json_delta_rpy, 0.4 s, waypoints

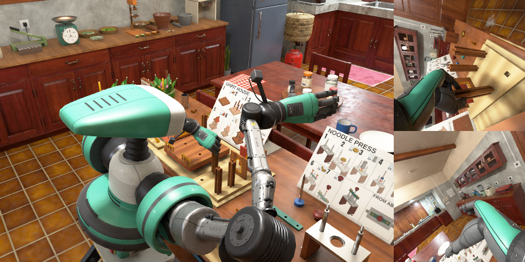R 478 -233 597, 90 38 -20, 43 -86 29, 96, tips 15 -12 123, 21 106 124, 4 106 125, -13 107 122, -28 104 102. L 506 219 153, 61 2 -79, -4 100 0, 7, tips 15 -29 124, 16 -60 125, 7 -44 71, -10 -40 62, -21 -39 56. Base. Camera -274 -742 986, 50 70 -51, 82 -58 0

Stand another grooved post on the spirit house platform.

{"right": {"position": {"x": -0.3, "y": -0.1, "z": 0.1}}, "left": {"position": {"x": 4.9, "y": 15.3, "z": 59.5}, "grip": 0.00, "thumb": {"thumb_x": 0.7, "thumb_y": -8.4, "thumb_z": -2.0}, "index": {"index_x": 1.1, "index_y": 8.9, "index_z": -3.0}, "middle": {"middle_x": 0.0, "middle_y": -0.1, "middle_z": -4.1}, "ring": {"ring_x": 0.1, "ring_y": -0.5, "ring_z": -4.0}, "little": {"little_x": 0.1, "little_y": -0.6, "little_z": -3.4}}}
